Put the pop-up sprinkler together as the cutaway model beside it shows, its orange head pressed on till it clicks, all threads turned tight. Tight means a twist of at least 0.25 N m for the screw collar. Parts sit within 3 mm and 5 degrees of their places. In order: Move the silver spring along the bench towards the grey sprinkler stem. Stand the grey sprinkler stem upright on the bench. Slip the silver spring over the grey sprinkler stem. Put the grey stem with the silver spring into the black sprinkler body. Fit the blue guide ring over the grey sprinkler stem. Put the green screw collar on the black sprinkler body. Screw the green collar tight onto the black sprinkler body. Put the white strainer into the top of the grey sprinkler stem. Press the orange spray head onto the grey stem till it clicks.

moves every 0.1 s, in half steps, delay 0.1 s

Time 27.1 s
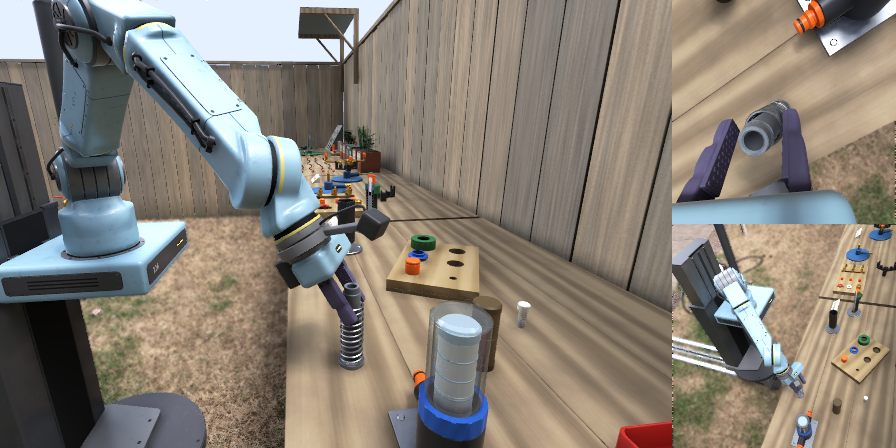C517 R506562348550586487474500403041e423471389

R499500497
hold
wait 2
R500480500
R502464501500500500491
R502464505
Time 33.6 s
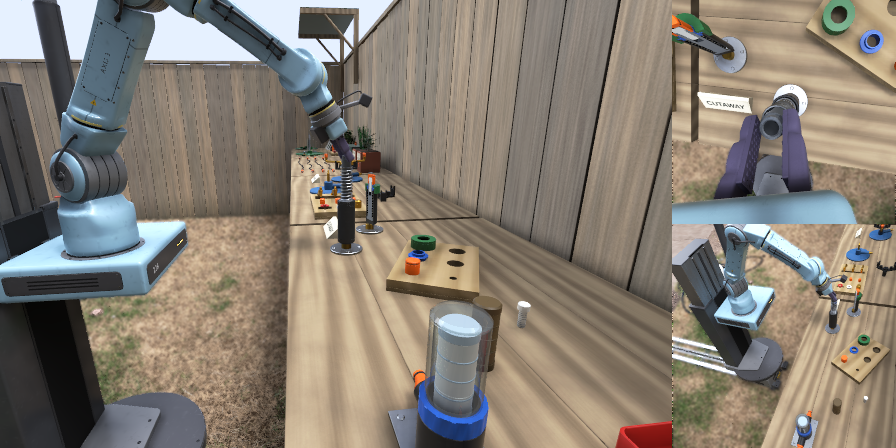C517 R509526456547586521540500408020e415442434

R500562500
R500572500
R500568500
R500556500
R500538500
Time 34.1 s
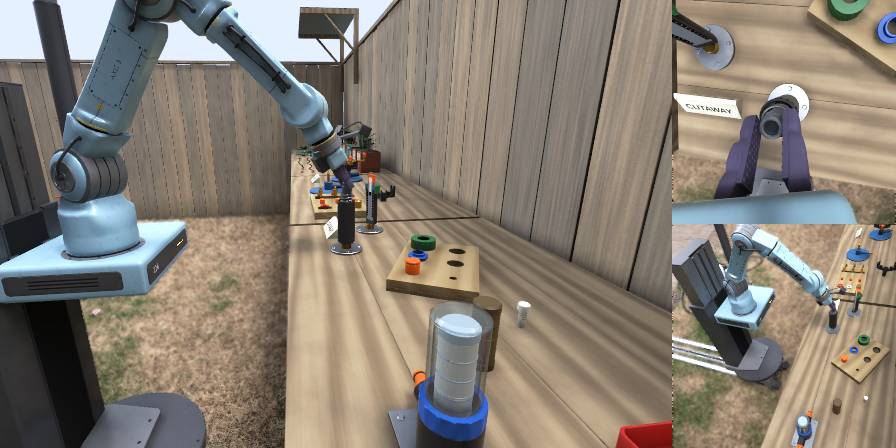C517 R509543456547586521540500408020e423447433

R500526500
R498512499
hold
hold
R500502500
R500502500499500502512
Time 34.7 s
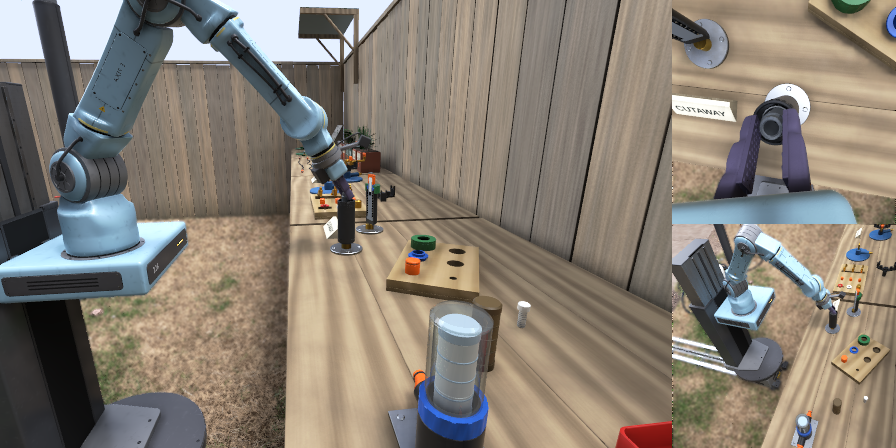C517 R509547456547586521540500408020e426450432

hold
hold
R501500498500500500500
R502500496
hold
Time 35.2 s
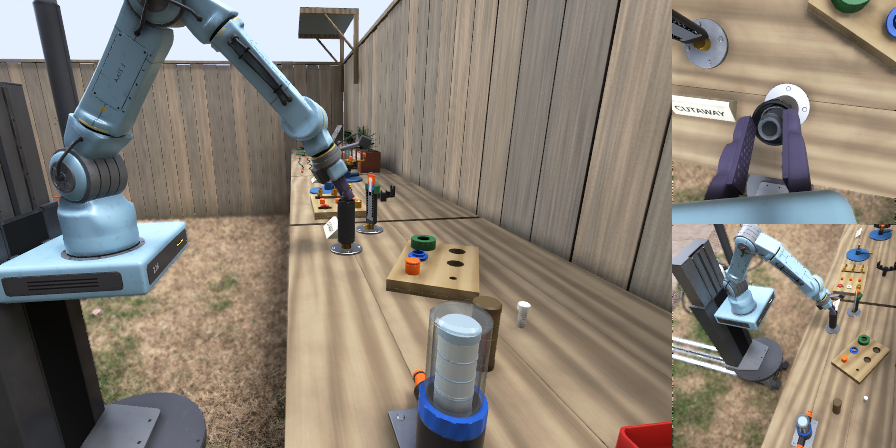C517 R509547456547586521540500408031e426450432

hold
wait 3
R498480499
R502460496e479486496
R513454489500498500500e484492487
R531464475
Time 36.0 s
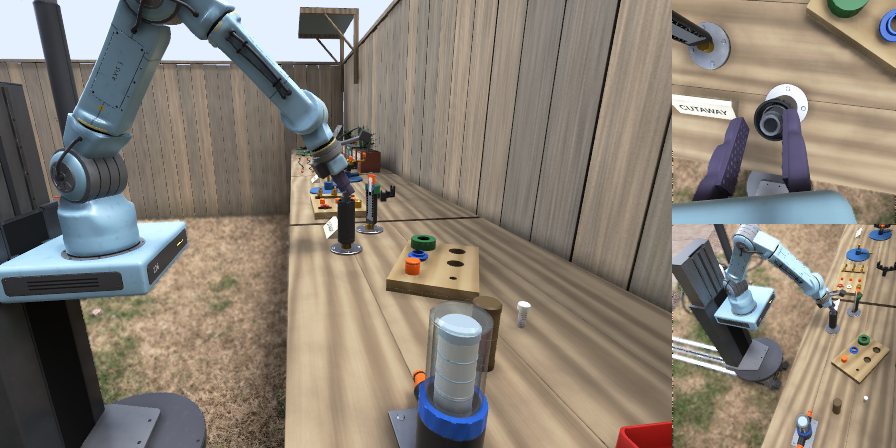C517 R510543456547586521540500408032e424448432

R551490459500496500500
R565518448500492500503
R573534441501492498500
R574534439501492498500
R571532440501492498500
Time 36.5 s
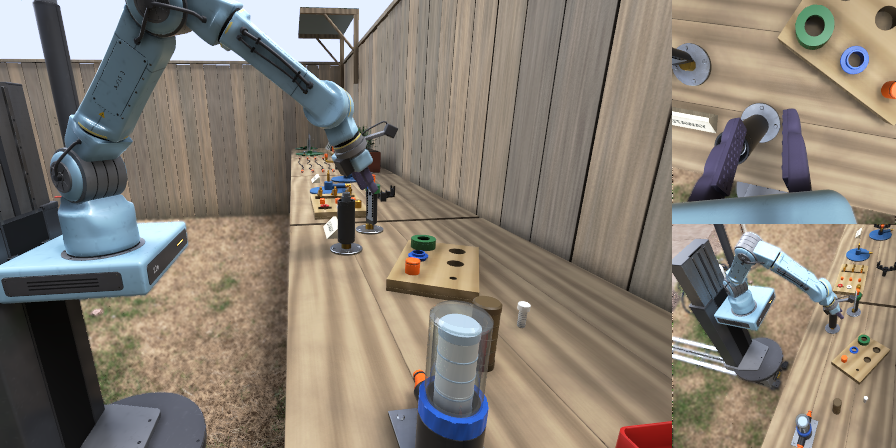C517 R524542444546586523545500411035e431456423

R573536441501492498500
R570542444499494497500e551580461
R563550447498494499500
R548560459
R532566478501496498500
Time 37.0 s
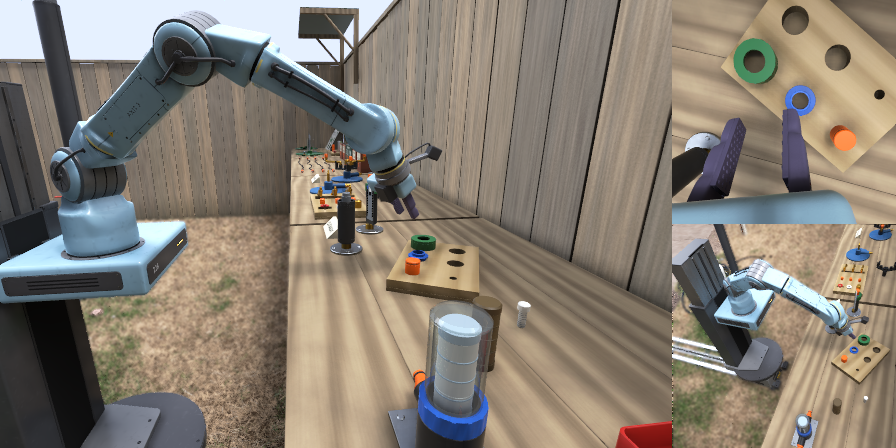C517 R543553428545585527551500414035e445477413

R516554490
R505540494
R500520500
hold
hold
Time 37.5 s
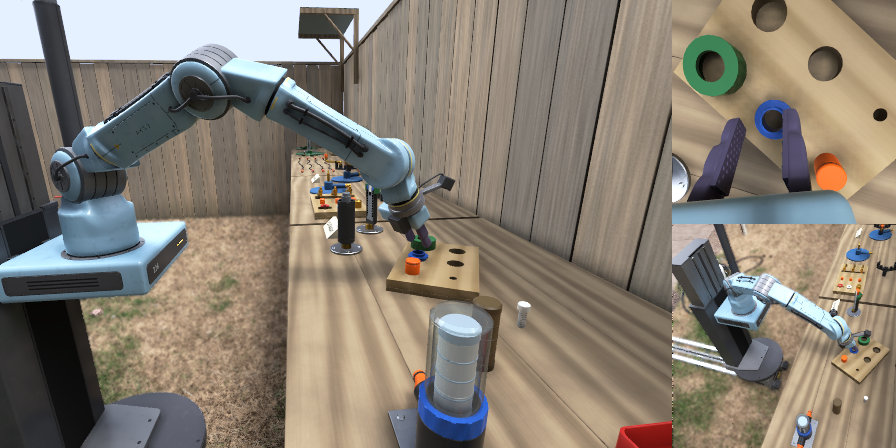C517 R547566425545585528552500415035e450488410

hold
R500500500
R500506500
R501516498
R501522498
R499522502
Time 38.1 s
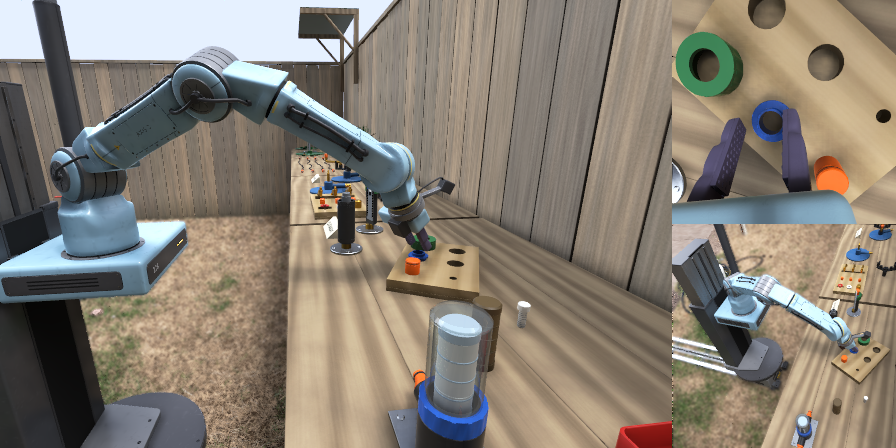C517 R547568425545585528552500415035e451489410

R498516504
hold
hold
R500500500499500502484
hold
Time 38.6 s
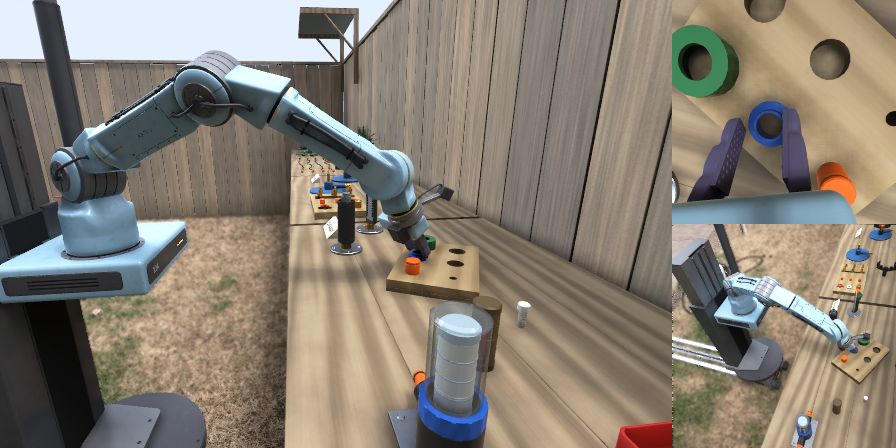C517 R547571425545585528552500415035e451491410

R500500500500500500500
hold
hold
hold
R500500500500500500490
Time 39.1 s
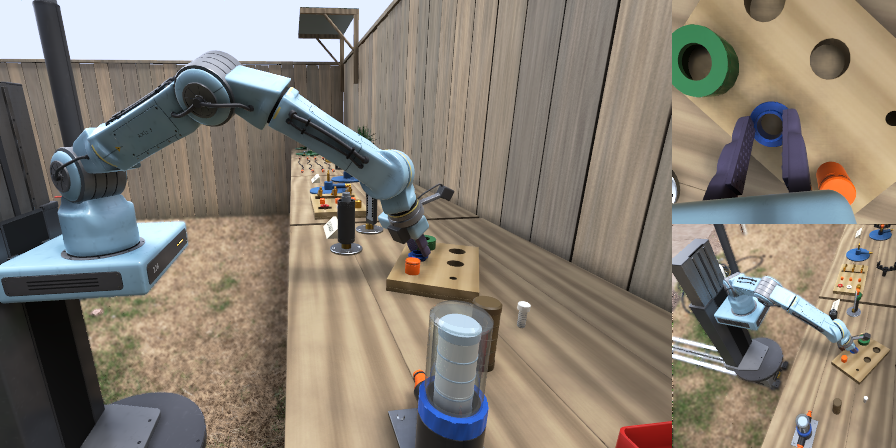C517 R547571425545585528552500415026e451491410

hold
hold
hold
hold
R499480502
R496456503
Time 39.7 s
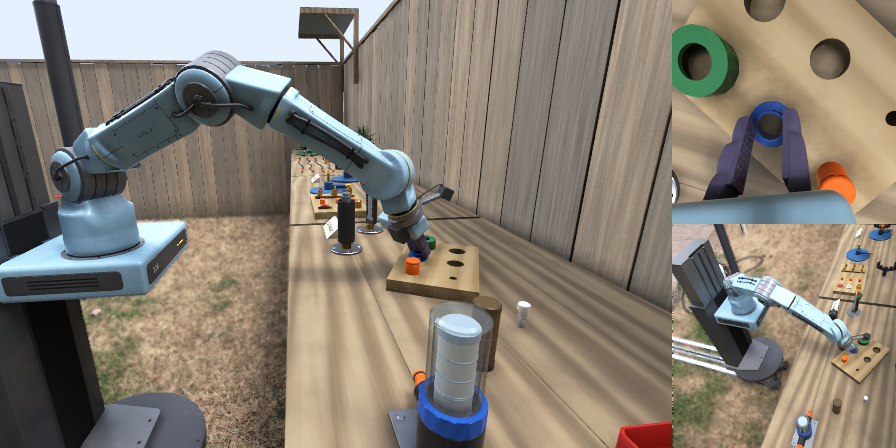C517 R547569425545585528552500415026e451490410

R484434510500502500500
R469424520e465432507
R449426532500504500500e453418512
R435438543500506500500e446412522
R426446547500506500500e442414526
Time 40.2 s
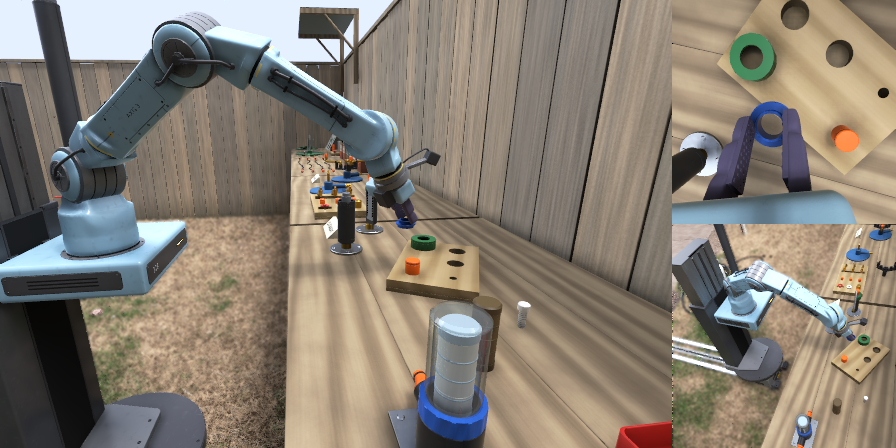C517 R539552431546585526550500413026e444476412

R422450550500506500500e440418530
R422452550502508501500
R422452550502508501500
R422452550500506500500
R426458547499506502500
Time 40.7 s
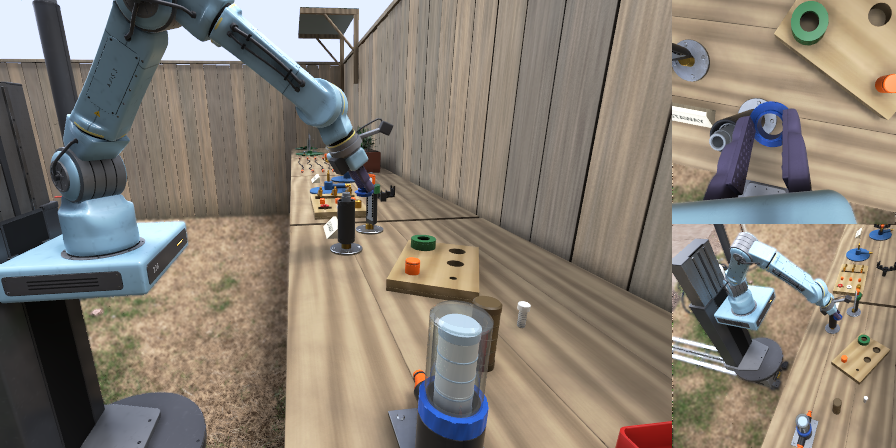C517 R517539444548585523544500410026e427453421

R435474543499506502500
R449496532500504500500
R470516518
R488526510
R498520504
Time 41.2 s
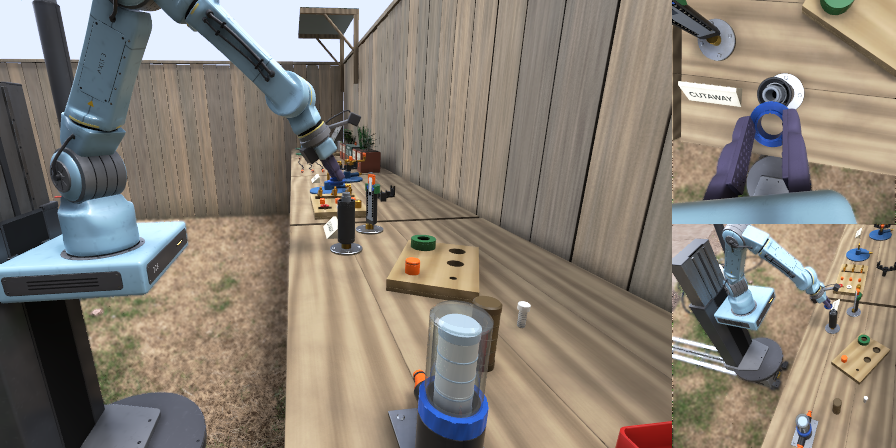C517 R504536453549585521541500409026e415443430

hold
hold
hold
R515500506498502499500
R529502513496502498500
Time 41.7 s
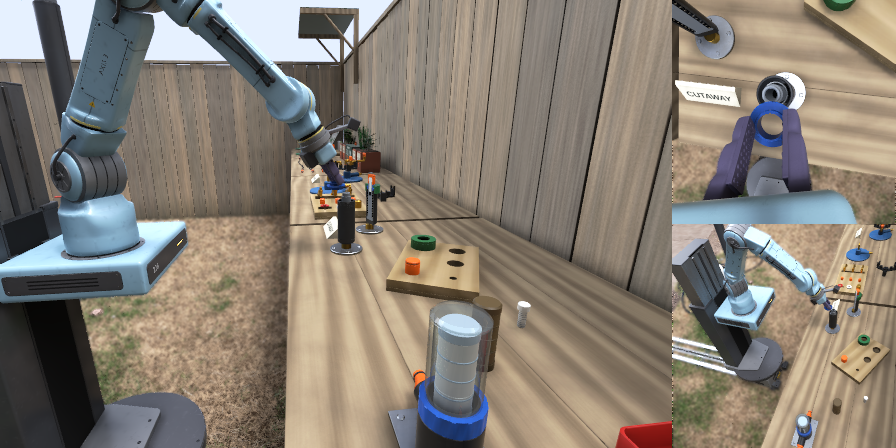C517 R504538453549585521540500409026e417444430

R528506515495500497500
R520506510
R511506506498500499500
R505512503
R502518501498500499500
